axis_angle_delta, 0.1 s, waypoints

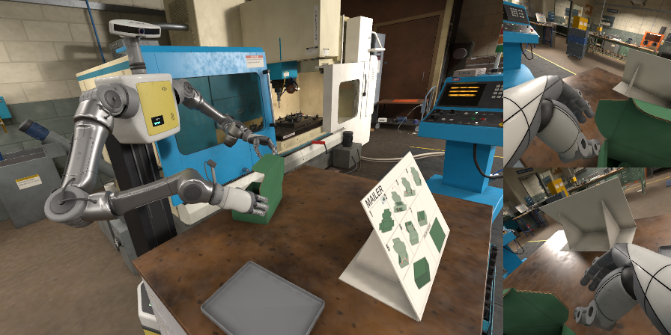R 625 -231 1012, 14 81 -57, 97 -23 -9, 35, tips 14 25 134, 24 76 136, 6 76 135, -11 77 131. L 556 154 1038, 39 -63 -67, -89 -46 -8, 36, tips 14 -25 134, 25 -76 136, 7 -76 135, -11 -78 131. Base. Camera 867 -887 1404, -33 87 -36, 94 32 -9

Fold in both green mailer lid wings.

right position: 0.2 0.3 0.0; rotation: 0.14 0.98 0.17 1.1; gripper: 3.6; thumb: 0.0 0.0 0.0; index: 0.0 0.0 0.0; middle: 0.0 0.0 0.0
left position: 3.1 2.3 -1.0; rotation: -0.67 0.62 -0.41 14.0; thumb: 0.0 0.0 0.0; index: 0.0 0.0 0.0; ring: 0.0 0.1 0.0
base: 0.0 -0.1 0.0
